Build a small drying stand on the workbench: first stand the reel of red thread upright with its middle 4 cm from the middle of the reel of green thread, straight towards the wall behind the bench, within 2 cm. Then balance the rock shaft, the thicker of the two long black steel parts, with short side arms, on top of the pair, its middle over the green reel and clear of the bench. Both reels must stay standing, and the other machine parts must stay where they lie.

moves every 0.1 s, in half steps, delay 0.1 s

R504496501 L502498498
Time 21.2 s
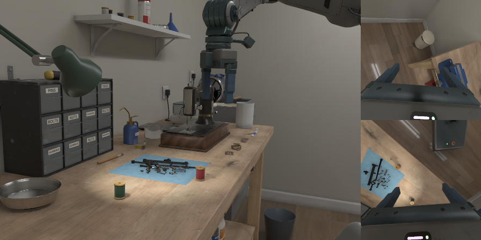C509 R523519466500600500541500409110e571429535 L512547275440579493437458565110e619544312

R504498499
R501506492494504501500
R495518481487508504500
R489532466477516507500
R483544453467524507500
R478554440454530509500
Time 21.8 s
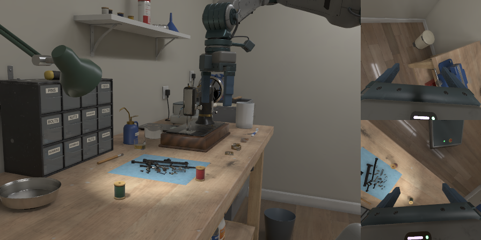C509 R522521463498600494538495407110e571431535 L512547275440580493437458565110e619544312

R474560431446538508500
R472562427438544509500
R470556429432552508500 L504496501
R470550431424556505500
R470540443421560503500e532610529
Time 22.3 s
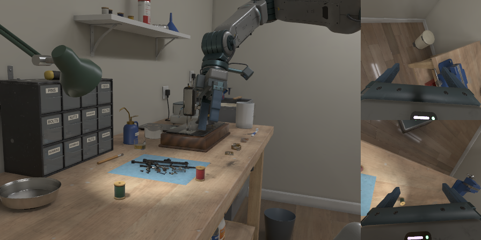C509 R516534449486590459513461409110e571447540 L512547275440580493437458565110e619544312

R472532457421560501500e539604526
R475524474421560501500e549604525
R481516491425558499500e555598522
R485508508429556500500e560588521
R491502521436550499500e562580517
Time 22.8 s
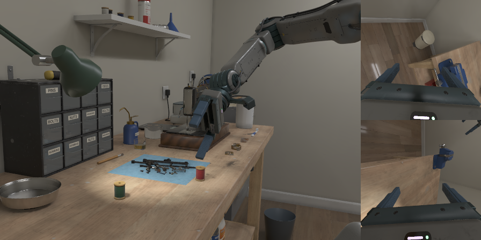C509 R509542441461557428481419445110e579468545 L512547275440580493437458565110e619544312

R498498528443544500500
R502496531451536501500
R506496527463528503500
R505496521473518502500
R504496513486510502500
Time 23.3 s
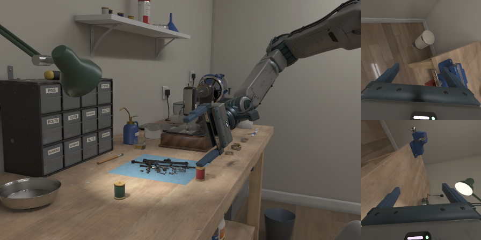C509 R508543446438528427471405489110e591482548 L512547275440579493437458565110e619544312

R503496507
R504496503498502500500
hold
hold
hold
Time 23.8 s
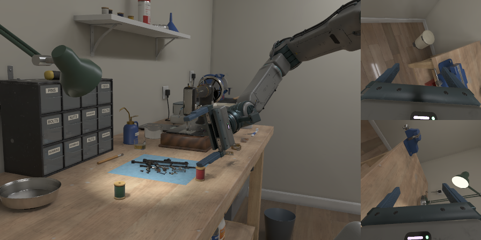C509 R508543448434523428471404497110e593484548 L512547275440580493437458565110e619544312

hold
hold
R506492499
hold
R507492497
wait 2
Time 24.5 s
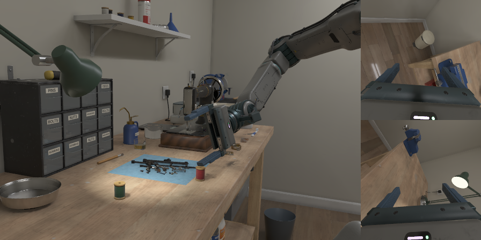C509 R508542448434523428471404497110e592482548 L512547275440580493437458565110e619544312

hold
R504500511493512495500
R505504523483524489500
R506508531478534487500
R507510533476536484500
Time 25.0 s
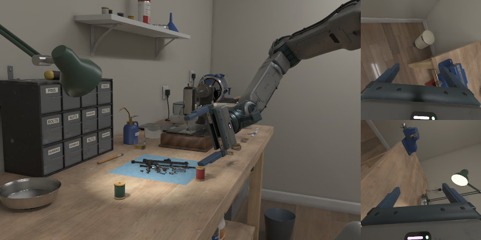C509 R509543449431522431468405502110e593482548 L512547275440580493437458565110e619544312

R507510535476538484500
R507512535474538484500
R507512535474538484500
R507512535474536484500
R507512535476536484500
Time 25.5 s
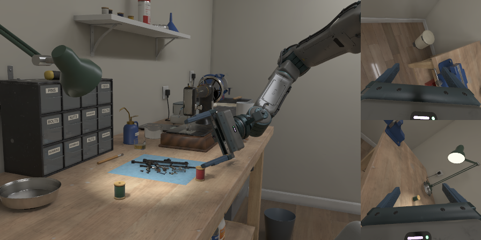C509 R509546456417519447462412528110e602490549 L512547275440580493437458565110e619544312

R507512535476536484500
R507514535476538484500
R509514534476538484500
R509514534476538484500
R511512534476536484500
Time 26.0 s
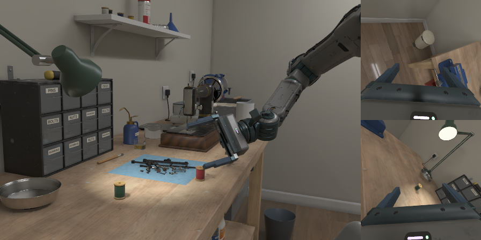C509 R510549463408521467463424553110e610499547 L512547275440580493437458565110e619544312

R509514536474536484500
R509514536474536486500
R509514536474538486500
R511514534476538484500
R513516534476538484500
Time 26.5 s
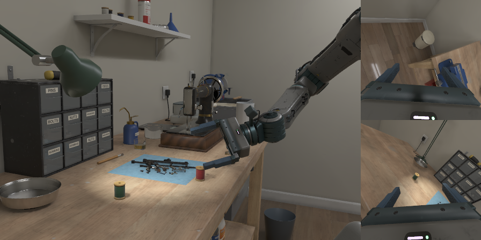C509 R512552471405527488473439574110e616506545 L512547275440580493437458565110e619544312

R513516534476536484500
R513516534476536484500
R513516534476536484500
R513516534474538484500
R513516534474538484500
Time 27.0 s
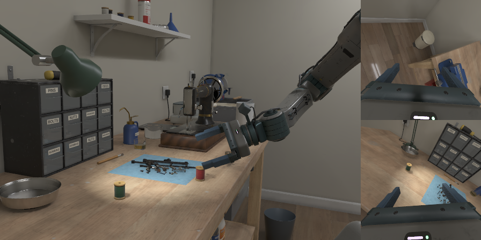C509 R514556478408538507489456589110e618510543 L512547275440580493437458565110e619544312

R513516532474538484500
R513516532476538484500
R515516533476536484500
R515516533476536484500
R515516533476536484500
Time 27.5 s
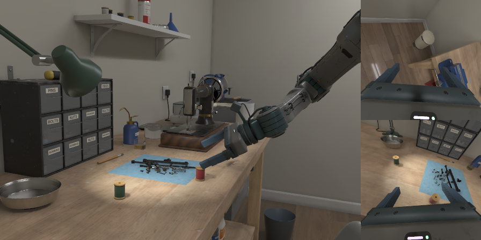C509 R516560485417551523510474596110e615510543 L512547275440580493437458565110e619544312

R516516531476538484500
R516516531476538484500
R516516531476538484500
R516516531474538484500
R516516529474536484500
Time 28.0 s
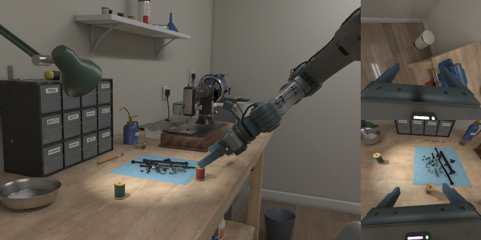C509 R519565491431564533533489594110e609505544 L512547275440580493437458565110e619544312

R516516529474536484500
R516514527478536485500
R513508520483526489500
hold
hold
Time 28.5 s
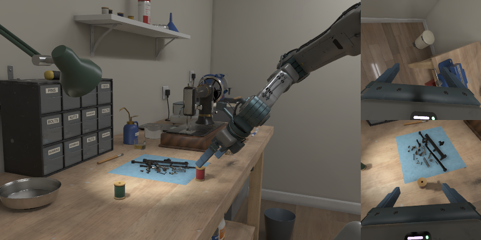C509 R522568497447577536555499583110e599494547 L512547275440580493437458565110e619544312

hold
hold
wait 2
R502498500
R500498500
hold
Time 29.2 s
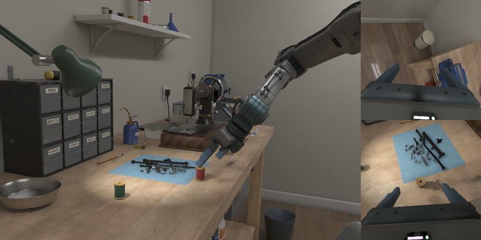C509 R522569498448578535557500582110e597491547 L512547275440580493437458565110e619544312

hold
hold
R493514507500500500460
R482532516500500500460
R475544521500500500460
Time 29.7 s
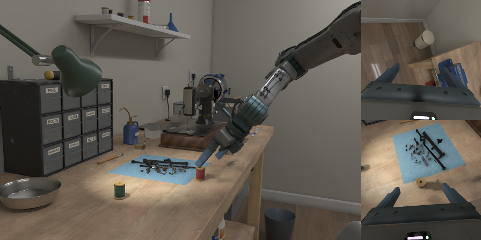C509 R521569498448578535557500582110e598493547 L512547275440580493437458565110e619544312

R473546522
R477540519
R480532513500500500469
R489518508
hold
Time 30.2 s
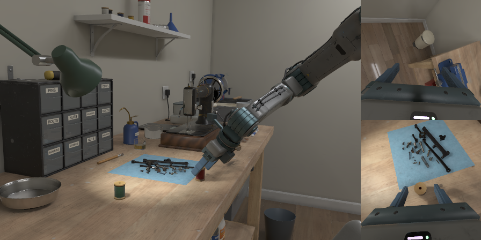C509 R516578502449578536557500582067e605507543 L512547275440580493437458565110e619544312

hold
R502498500500500500460
R502496500500500500460
R502496500500500500475
hold
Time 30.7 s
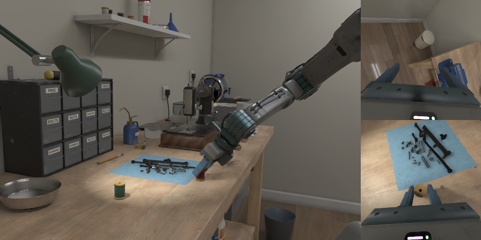C509 R515580503449578536557500582030e606509542 L512547275440580493437458565110e619544312

hold
hold
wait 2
R497472495500498500500
R489450490500494500500
R470432482500490500500
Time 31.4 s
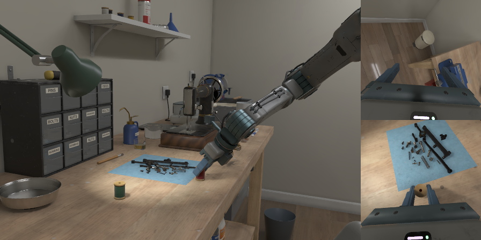C509 R515579503449578535557500582029e605507543 L512547275440580493437458565110e619544312

R453432473500488500500
R427446461500488500500
R408464452500486502500
R395480444500486502500
R389488441500484502500
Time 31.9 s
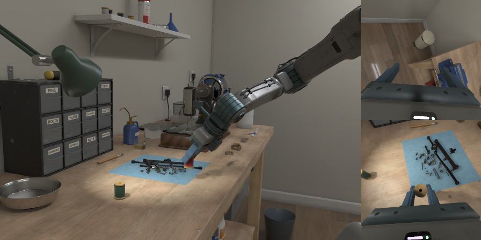C509 R503568497446578531550500587029e597507541 L512547275440580493437458565110e619544312

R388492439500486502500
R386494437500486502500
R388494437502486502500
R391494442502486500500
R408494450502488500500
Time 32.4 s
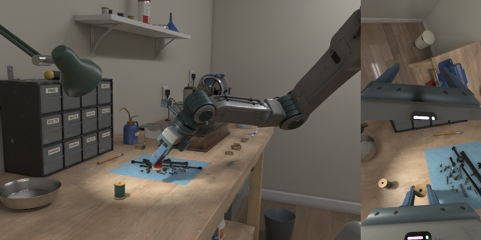C509 R479566485443578525541500591029e588533517 L512547275440580493437458565110e619544312

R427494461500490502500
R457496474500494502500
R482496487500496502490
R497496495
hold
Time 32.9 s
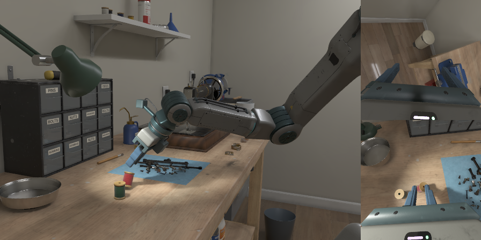C509 R465566478442578522535500594020e579540502 L512547275440580493437458565110e619544312

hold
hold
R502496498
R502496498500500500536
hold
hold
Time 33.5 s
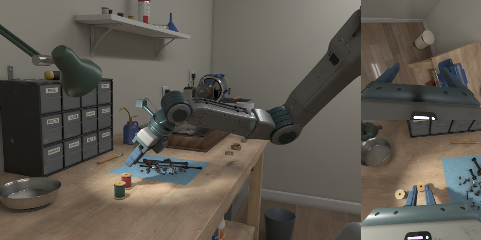C509 R465566478441578522535500594018e578540502 L512547275440580493437458565110e619544312

hold
hold
hold
hold
R500514500
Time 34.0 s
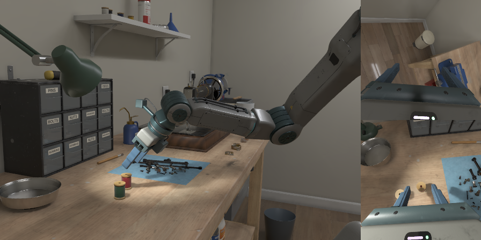C509 R465566478441578522535500594054e578540502 L512547275440580493437458565110e619544312

R498538502
R491554505
R483558506
R479548507
R479538507
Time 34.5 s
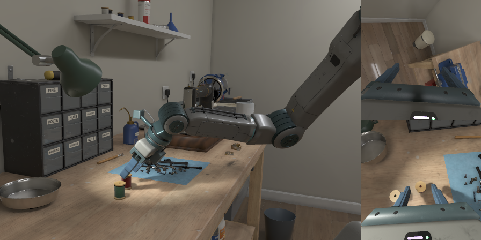C509 R462575479441578522535500594054e579542499 L512547275440580493437458565110e619544312

R485524506
hold
hold
R502498500500502502466
hold
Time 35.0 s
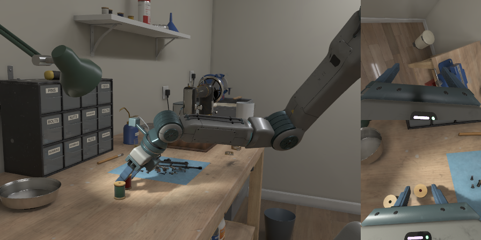C509 R459580480441578522535500594054e578543497 L512547275440580493437458565110e619544312

hold
R502496498
hold
hold
hold
hold
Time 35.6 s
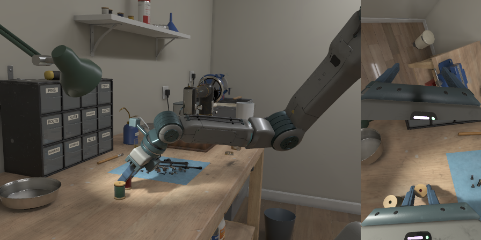C509 R459580480441578522536500593029e578543496 L512547275440580493437458565110e619544312

R511468496
R519440495
R523420493
R523422493
R517444492
R511468496
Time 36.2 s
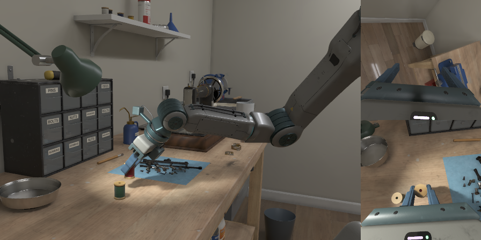C509 R462570479441578522535501594029e578541500 L512547275440579493437458565110e619544312

hold
hold
hold
hold
R486498484
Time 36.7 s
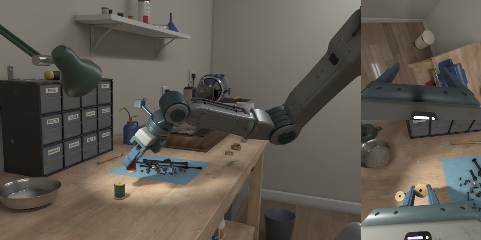C509 R463566478441578522536500593029e578540502 L512547275440580493437458565110e619544312

R466500467
R445500448
R435504436
R440512439
R453526451502498500500
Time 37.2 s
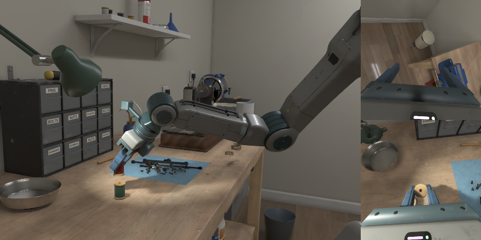C509 R454567470441578522536500593029e571542490 L512547275440580493437458565110e619544312

R474542472
R488556486
R499554496
R502544498
R502526498
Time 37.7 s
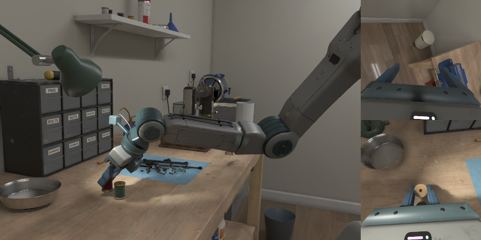C509 R449577465441578522535500594029e568544479 L513547275440579493437458565110e619544312

R502512498500500500529
hold
hold
hold
hold
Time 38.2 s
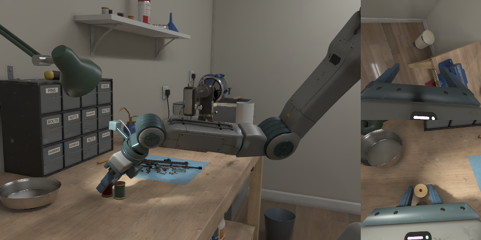C509 R449580465441578522535500594050e568545478 L513547275440579493437458565110e619544312

hold
hold
hold
R508468497
R514444498
R521426505
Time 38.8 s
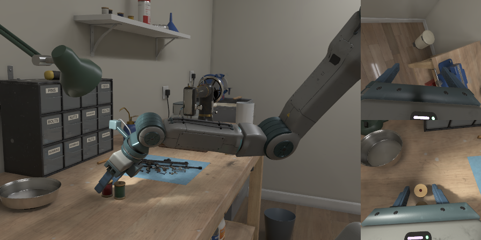C509 R449578465441578522535500594058e568545478 L512547275440580493437458565110e619544312

R527428520
R534446547498498498500
R538472574498494498500
R542494599499492496500
R544508616499492496500
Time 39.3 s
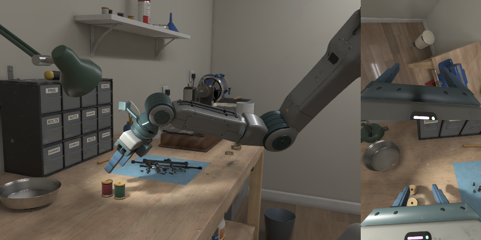C509 R455567473441578521533500594058e571542489 L512547275440580493437458565110e619544312

R547512622499492496500
R547514624499492496464
R549514622499492496500
R547514622499492496500
R547514622499492496500
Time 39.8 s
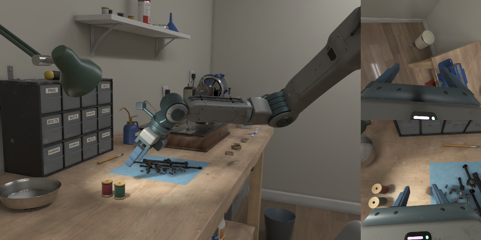C509 R464571498443580516528500596058e580529517 L512547275440579493437458565110e619544312

R547514622501490496500
R549514624501490496500
R549512624499490496500
R547512622499492496500
R546510616499492496500
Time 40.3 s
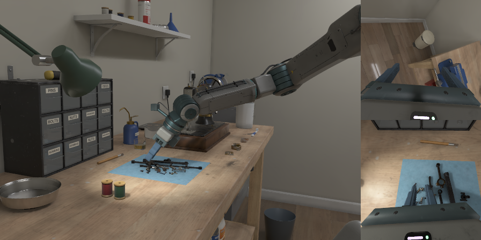C509 R474575524444582512521500598022e588505539 L512547275440579493437458565110e619544312

R540510601
R533506582500494498500
R521502550
R513498524
hold
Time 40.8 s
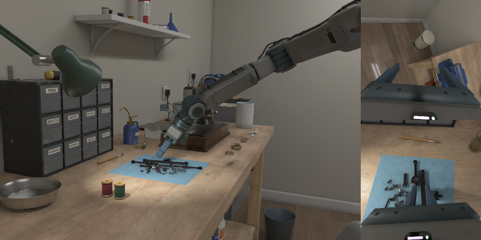C509 R480577542445583509517500599022e588485546 L512547275440579493437458565110e619544312

hold
R504496499
hold
R504504501
R504516503
R504526503500502500500
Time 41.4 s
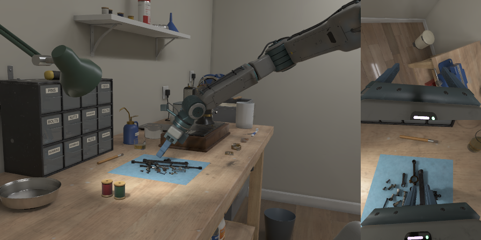C509 R481578542445583509517500599022e588485546 L512547275440580493437458565110e619544312

R502526500
R502518500
R502508498
hold
hold
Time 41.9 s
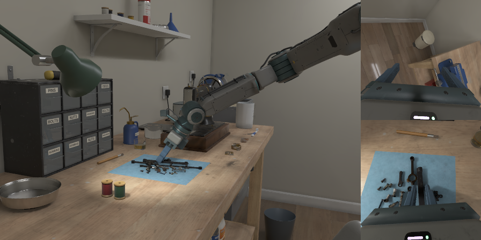C509 R480583543446583510517500598022e591494544 L512547275440580493437458565110e619544312

hold
R504496501500500500478
hold
hold
hold
hold
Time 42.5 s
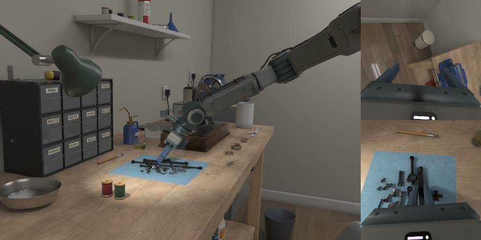C509 R480583543446583510517500598014e591495544 L512547275440580493437458565110e619544312

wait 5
R504494499
hold
hold
hold
R505472497
R501452492
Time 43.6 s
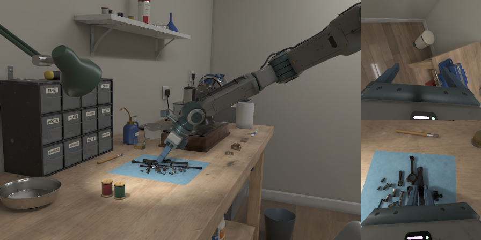C509 R481583543446583510517500598014e591494544 L512547275440580493437458565110e619544312

R496446473500502500500
R491456448500504500500
R484468417500506500500
R475474393500508500500
R470476376500510502500
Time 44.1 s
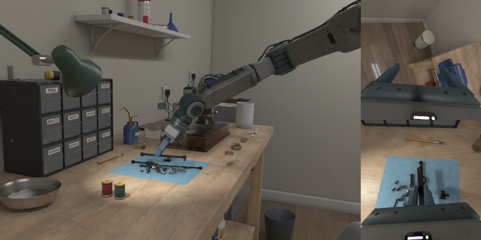C509 R478575534446583511520500598014e588488545 L512547275440580493437458565110e619544312

R464476370500510502500
R465474366500510502500
R465474366500510500500
R465474364500510500500
R465476366500510500500
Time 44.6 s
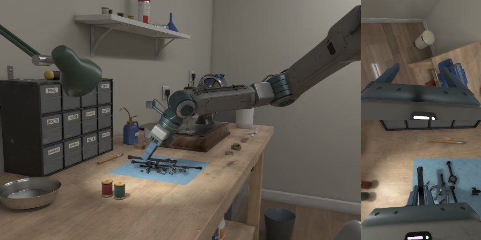C509 R471571507447583515527500596014e586514532 L512547275440580493437458565110e619544312

R467476366500510502500
R468476372500510502500
R474478389500510502500
R479482410
R488488444500504500500
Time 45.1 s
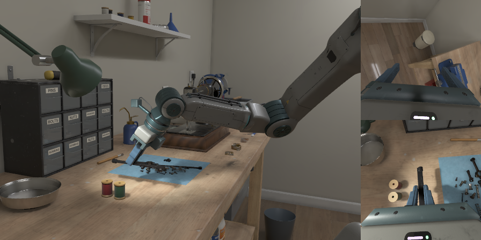C509 R463567482448583519534500594014e576535507 L512547275440580493437458565110e619544312

hold
hold
hold
hold
hold
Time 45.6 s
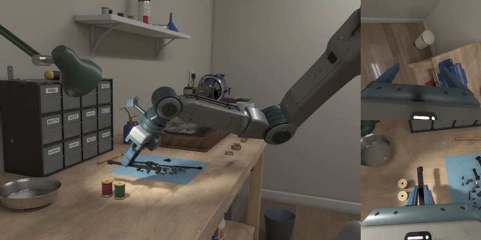C509 R462566477448583519535500594014e573539499 L512547275440580493437458565110e619544312

R488496472
R475498448
R464502428
R464506428
R474518446
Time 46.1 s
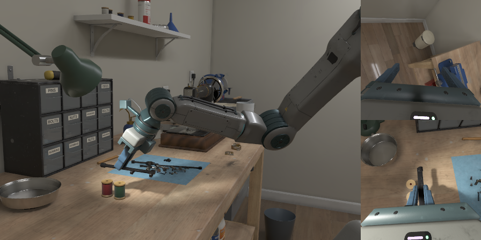C509 R457567469448583519535500594014e570541490 L512547275440580493437458565110e619544312

R487530468
R496534487
R501526496
R502514498
R502506498500500500513
